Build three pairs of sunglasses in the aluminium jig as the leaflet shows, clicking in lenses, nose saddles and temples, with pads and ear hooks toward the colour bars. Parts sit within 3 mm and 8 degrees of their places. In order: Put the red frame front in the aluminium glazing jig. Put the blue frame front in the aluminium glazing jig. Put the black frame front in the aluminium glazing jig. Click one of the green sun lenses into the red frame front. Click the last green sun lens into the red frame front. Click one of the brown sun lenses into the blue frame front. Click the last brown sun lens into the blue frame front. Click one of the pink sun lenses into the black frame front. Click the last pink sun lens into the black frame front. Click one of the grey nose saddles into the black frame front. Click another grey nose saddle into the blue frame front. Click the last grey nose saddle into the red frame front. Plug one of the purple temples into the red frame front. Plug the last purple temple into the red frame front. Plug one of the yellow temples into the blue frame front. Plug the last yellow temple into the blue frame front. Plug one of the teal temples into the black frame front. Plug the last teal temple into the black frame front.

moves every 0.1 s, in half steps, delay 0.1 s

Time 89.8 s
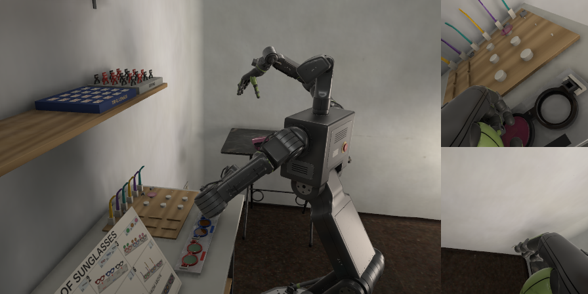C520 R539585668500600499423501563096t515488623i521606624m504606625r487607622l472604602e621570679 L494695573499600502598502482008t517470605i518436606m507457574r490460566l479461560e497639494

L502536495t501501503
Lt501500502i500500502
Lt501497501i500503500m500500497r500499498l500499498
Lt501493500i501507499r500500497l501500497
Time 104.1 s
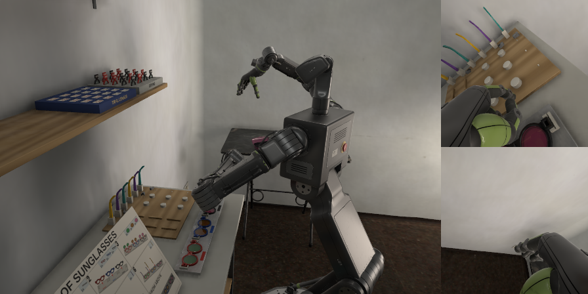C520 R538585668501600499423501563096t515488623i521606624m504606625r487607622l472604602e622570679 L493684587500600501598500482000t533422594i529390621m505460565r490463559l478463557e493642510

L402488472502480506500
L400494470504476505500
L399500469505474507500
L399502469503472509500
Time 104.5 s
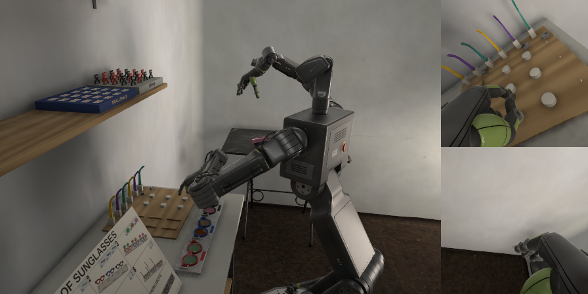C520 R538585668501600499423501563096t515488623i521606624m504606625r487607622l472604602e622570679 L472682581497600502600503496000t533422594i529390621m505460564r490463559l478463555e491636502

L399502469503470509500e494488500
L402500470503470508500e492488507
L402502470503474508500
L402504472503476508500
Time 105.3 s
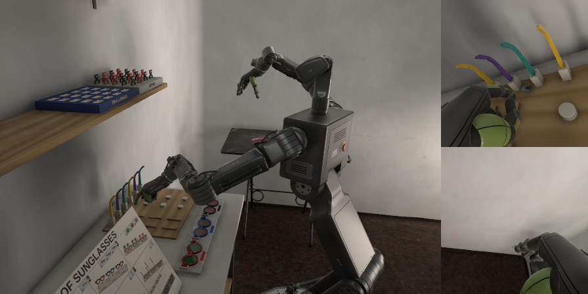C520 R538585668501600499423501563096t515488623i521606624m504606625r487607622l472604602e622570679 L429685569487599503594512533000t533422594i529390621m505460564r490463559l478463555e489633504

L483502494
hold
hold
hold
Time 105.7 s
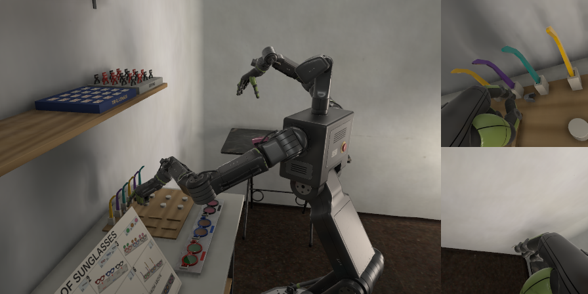C520 R538585668501600499423501563096t515488623i521606624m504606625r487607622l472604602e622570679 L423686567486599503593512534000t533422594i529390621m505460564r490463559l478463555e489633505

L500500500
L488508507
L476516515
L470522517499500503500
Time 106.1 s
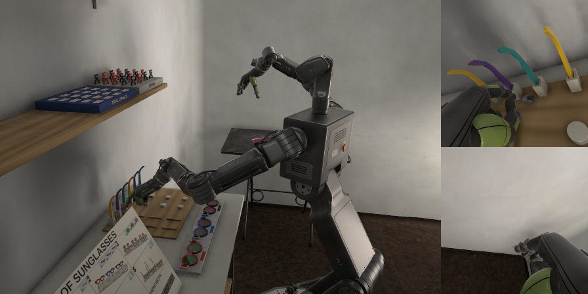C520 R538585668501600499423501563096t515488623i521606624m504606625r487607622l472604602e622570679 L421688568486599503593512534000t533422594i529390621m505460564r490463559l478463555e489633507

L473526514
L486522509e498502524
L501516502
L523508498
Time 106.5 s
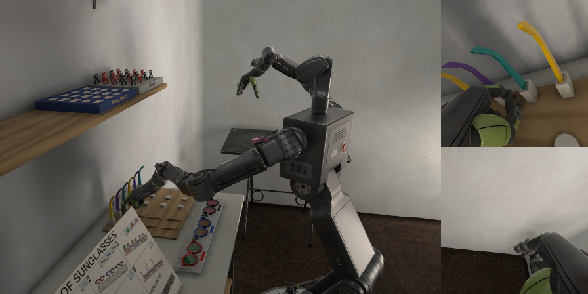C520 R538585668501600499423501563096t515488623i521606624m504606625r487607622l472604602e622570679 L416693571485599502593513534000t533422594i529390621m505460564r490463559l478463555e489635514

L543502501
L551498507
L554500514i500503501
L554500519
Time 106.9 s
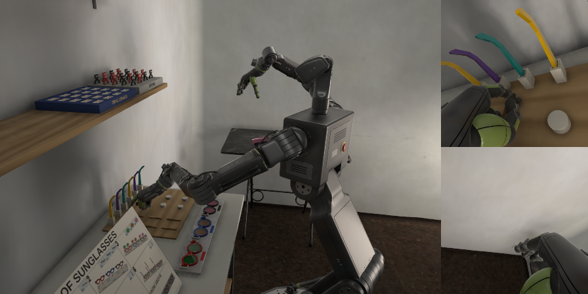C520 R538585668501600499423501563096t515488623i521606624m504606625r487607622l472604602e622570679 L425694572485599502593514534000t533422594i529388620m505460564r490463559l478463555e490636511

L552498521
L552498521i499503502
L554500519
L551500518i499504502
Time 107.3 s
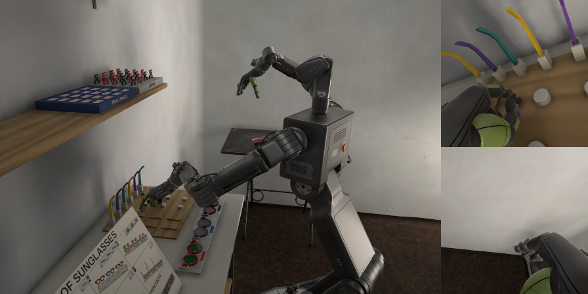C520 R538585668501600499423501563096t515488623i521606624m504606625r487607622l472604602e622570679 L436694577485599502593514534000t533422594i529389621m505460564r490463559l478463555e491639511

L544496516
L527484509e496494506
L510470503
L501464497i500500499
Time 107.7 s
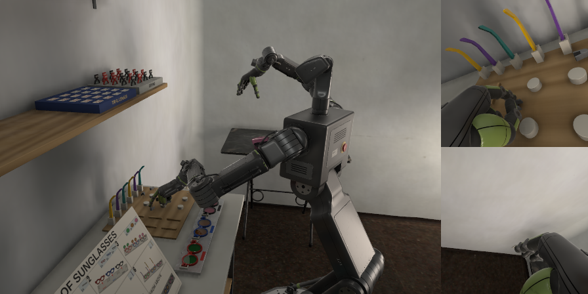C520 R538585668501600499423501563096t515488623i521606624m504606625r487607622l472604602e622570679 L444692579485599502593514534000t533422594i528392623m505460564r490463559l478463555e492640512

L501468497i500498499
L499478498
hold
hold
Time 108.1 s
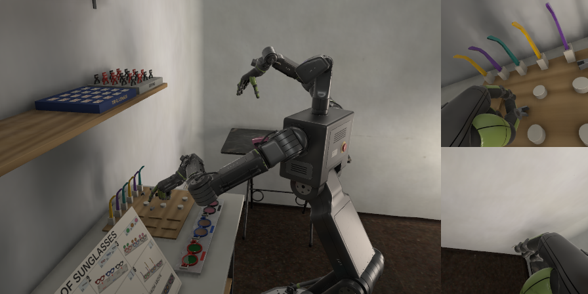C520 R538585668501600499423501563096t515488623i521606624m504606625r487607622l472604602e622570679 L444687579485599502593513534000t533422594i528390622m505460564r490463559l478463555e490638511

hold
L495494515498506501500
L486488531497516499500
L481486541496528499500
L478488546494538502500
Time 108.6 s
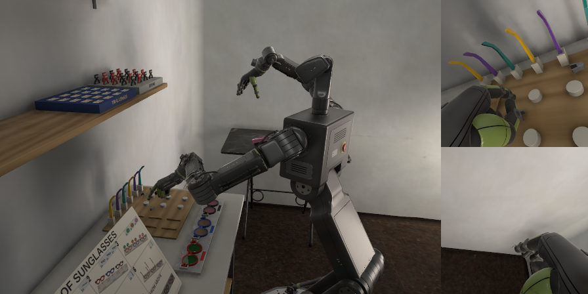C520 R538585668501600499423501563096t515488623i521606624m504606625r487607622l472604602e622570679 L442686583486599502595513529000t533422594i528390622m505460564r490463559l478463555e490637513

L478494546494542502500
L477496542496542499500
L480500539496538499500
L481504537496530501500e494490519
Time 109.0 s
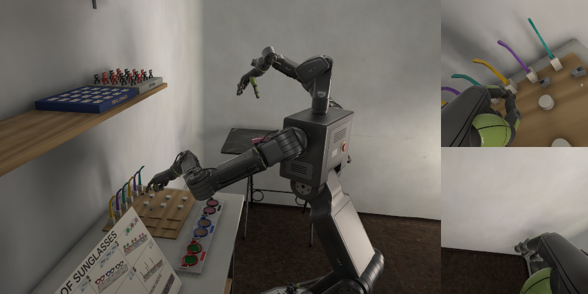C520 R538585668501600499423501563096t515488623i521606624m504606625r487607622l472604602e622570679 L436685593486599502599514498000t533422594i528390622m505460564r490463559l478463555e488635516

L487506528498518501500
L490502521501508502500
L497500510
L501498502
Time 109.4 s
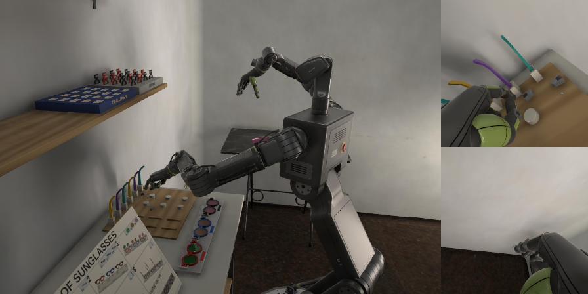C520 R538585668501600499423501563096t515488623i521606624m504606625r487607622l472604602e622570679 L433686600486599502597514483000t533422594i528390622m505460564r490463559l478463555e488634520

hold
hold
L488506507
L473516514
L470522517
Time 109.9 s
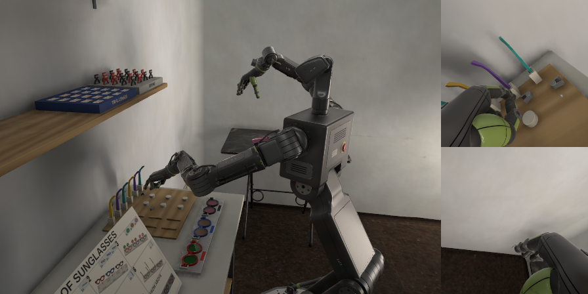C520 R538585668501600499423501563096t515488623i521606624m504606625r487607622l472604602e622570679 L431687601486599502597515483000t533422594i528390622m505460564r490463559l478463555e488634522

L475524513
L486522507
L498518501
L513508502
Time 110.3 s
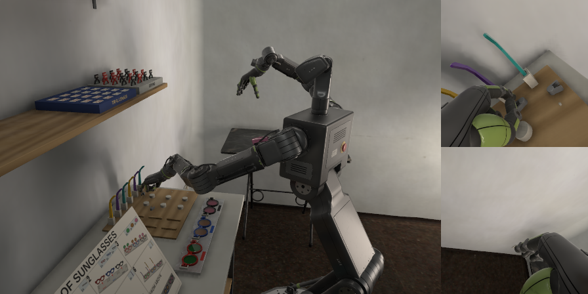C520 R538585668501600499423501563096t515488623i521606624m504606625r487607622l472604602e622570679 L426693604486599502597514483000t533422594i528390622m505460564r490463559l478463555e489636528

L523500504
L529500509502500499500i501501500
L529500511
L529498509
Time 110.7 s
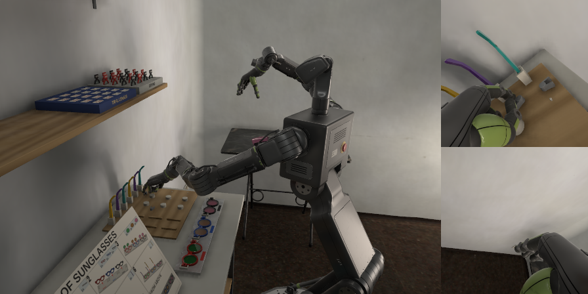C520 R538585668501600499423501563096t515488623i521606624m504606625r487607622l472604602e622570679 L430694605486599503597515483000t533422594i528389621m505460564r490463559l478463555e489637528

L529498509
L528498507
L528498507i500502501e499498504
L528500507
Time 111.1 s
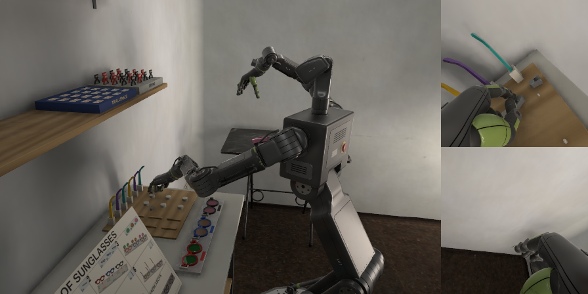C520 R538585668501600499423501563096t515488623i521606624m504606625r487607622l472604602e622570679 L436694607486599503597515483000t533422594i529389621m505460564r490463559l478463555e490638528

L527498509
L529500509
L529500509
L526498508
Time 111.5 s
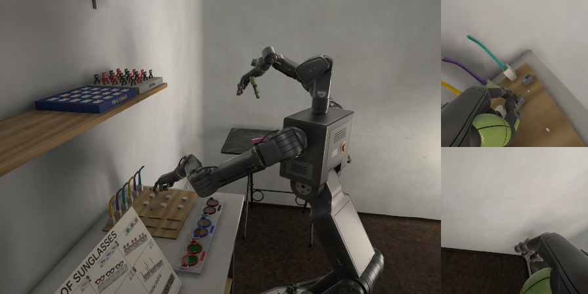C520 R538585668501600499423501563096t515488623i521606624m504606625r487607622l472604602e622570679 L441694609485599503597515483000t533422594i529390621m505460564r490463559l478463555e490639528

L526494508
L517474505
L505450502i499502501
L499440498i499500500
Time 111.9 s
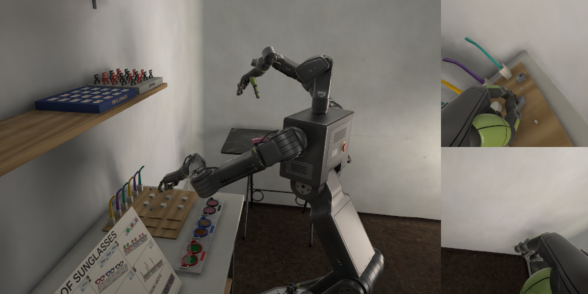C520 R538585668501600499423501563096t515488623i521606624m504606625r487607622l472604602e622570679 L446692611486599503597515483000t533422594i529391622m505460564r490463559l478463555e491639529

L501446497i500499499
L501466497
L501488497
hold
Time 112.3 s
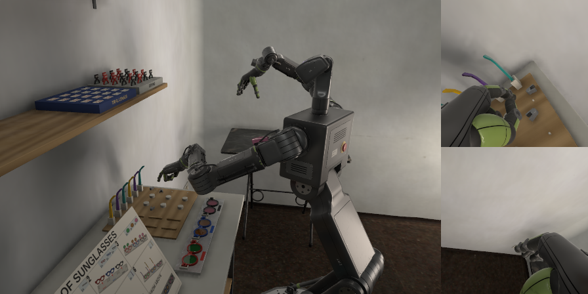C520 R538585668501600499423501563096t515488623i521606624m504606625r487607622l472604602e622570679 L446682611486599503597515483000t533422594i529391621m505460564r490463559l478463555e489636528

hold
hold
Lt500507508i498500501
L502498499t497526523i493501502m500499503r500499501
Lt491563532i492503503m501498506r500499503l501499501
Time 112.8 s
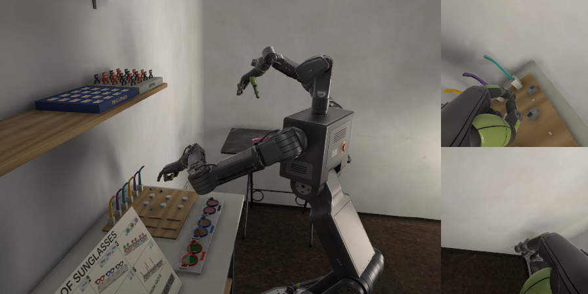C520 R538585668501600499423501563096t515488623i521606624m504606625r487607622l472604602e622570679 L446681611486599503597514483000t533425599i528390621m505460564r490463559l478463555e489636528

Lt486570523i490505502m501499507r500498506
Lt486562506m501499505l501499504
Lt490535496i495502500m500498504
Lt495518496i498500500m500498503
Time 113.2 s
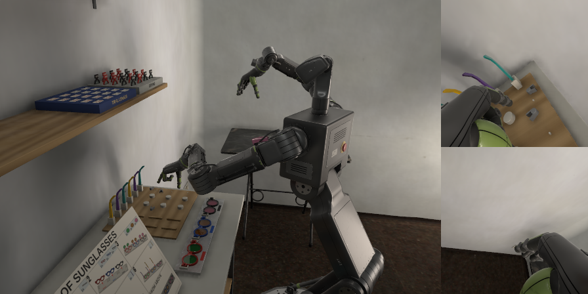C520 R538585668501600499423501563096t515488623i521606624m504606625r487607622l472604602e622570679 L446682611486599503597515483059t518500626i517395624m506458572r490461564l479462558e489636528

Lr500499501l500499501
Lr500499501
hold
Lr500500501
B503496500
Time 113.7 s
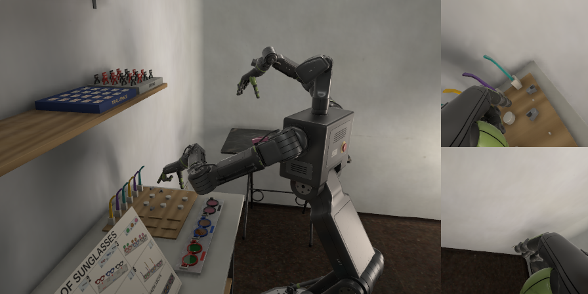C520 R538585668501600499423501563096t515488623i521606624m504606625r487607622l472604602e622570679 L446682611486599503597514483072t515512623i515394624m506457574r490460566l479461559e489636528

B509488500
B516479500
B523471500
B528464499
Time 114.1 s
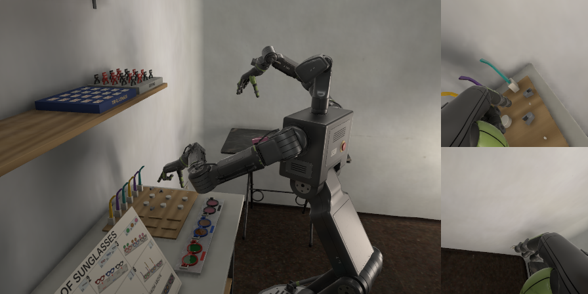C520 R538585672501600500423500563096t515488623i521606624m504606625r487607622l472604602e622570685 L446681616486599504597514483072t515512623i515394624m506457574r490460566l479461559e489636534

L501498504498500501500 B532458499
B535454499
B538451499
B540449499
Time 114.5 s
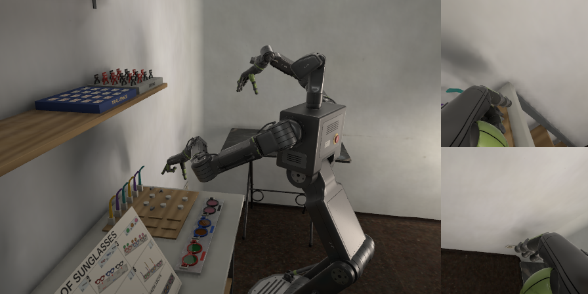C520 R540585698501600499423501564096t515488623i521606624m504606625r487607622l472604602e623570708 L447682640486599503597515482072t515512623i515394624m506457574r490460566l479461559e490636557

B540449500
B539450500
B537452499
B534455499
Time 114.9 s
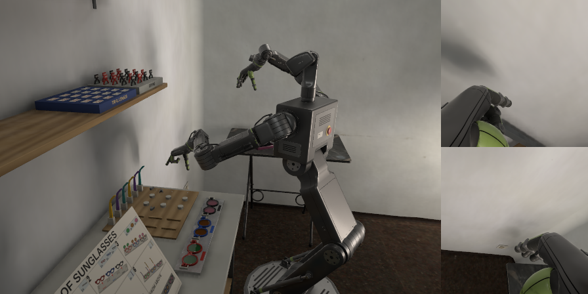C520 R541585726501600499423501564096t515488623i521606624m504606625r487607622l472604602e624570737 L448682669486599503597514482072t515512623i515394624m506457574r490460566l479461559e491636586

B530460499
B526467500
B521474500
B514482500
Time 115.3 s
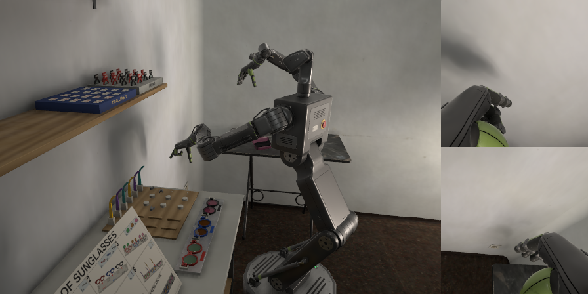C520 R543585750500600499423501564096t515488623i521606624m504606625r487607622l472604602e626570759 L450681693486599502597515482072t515512623i515394624m506457574r490460566l479461559e492636609

B507490500
hold
hold
hold
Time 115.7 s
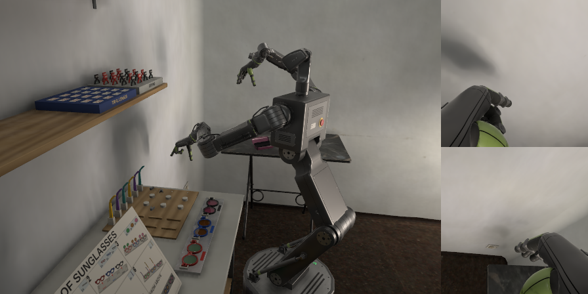C520 R543585756501600499423501564096t515488623i521606624m504606625r487607622l472604602e626570766 L450681699486599503597515482072t515512623i515394624m506457574r490460566l479461559e492636615

hold
hold
hold
hold
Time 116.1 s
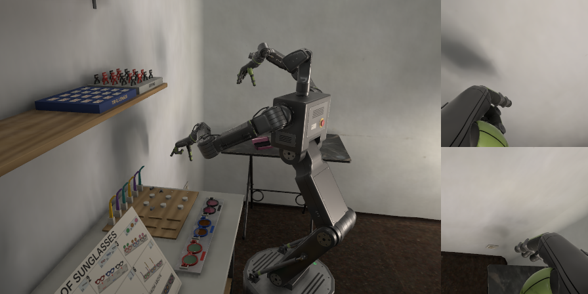C520 R542585755501600499423501564096t515488623i521606624m504606625r487607622l472604602e626570766 L450682698486599503597514482072t515512623i515394624m506457574r490460566l479461559e492636615

hold
hold
hold
E506500
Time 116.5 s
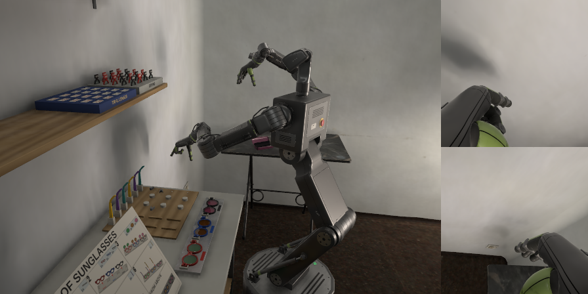C520 R543585755501600499423501564096t515488623i521606624m504606625r487607622l472604602e626570766 L450681698486599503597515482072t515512623i515394624m506457574r490460566l479461559e492636615

E528500
E560501
E593502
E618502
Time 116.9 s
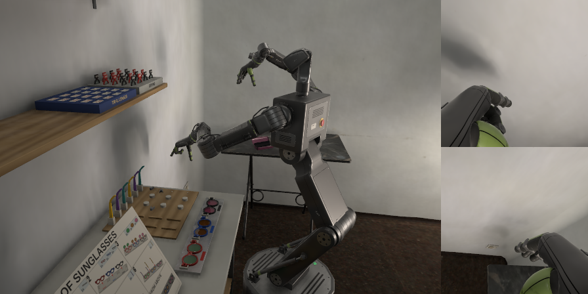C520 R542585755501600499423501564096t515488623i521606624m504606625r487607622l472604602e626570766 L450682698486599503597515482072t515512623i515394624m506457574r490460566l479461559e492636615

E628502
E623502
E603502
E570502
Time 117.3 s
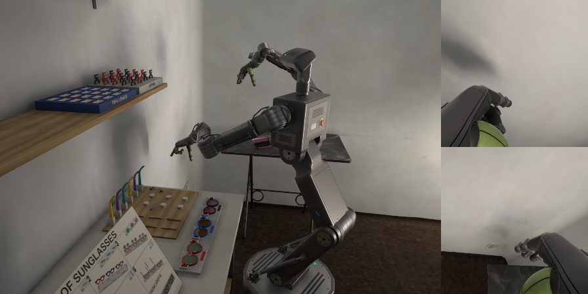C520 R543585755501600499423501564096t515488623i521606624m504606625r487607622l472604602e626570766 L450681698486599503597515482072t515512623i515394624m506457574r490460566l479461559e492636615

hold
hold
hold
hold
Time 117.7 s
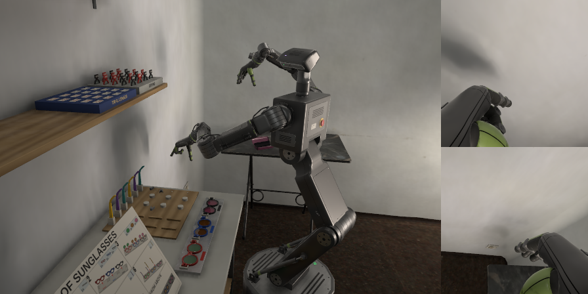C520 R543585755501600499423501564096t515488623i521606624m504606625r487607622l472604602e626570766 L450681698486599503597515482072t515512623i515394624m506457574r490460566l479461559e492636615

hold
hold
L500498496t500499500i500501500
L499498474500502500500t500489501i500512501
L493500448500506500500t500487501i500511501
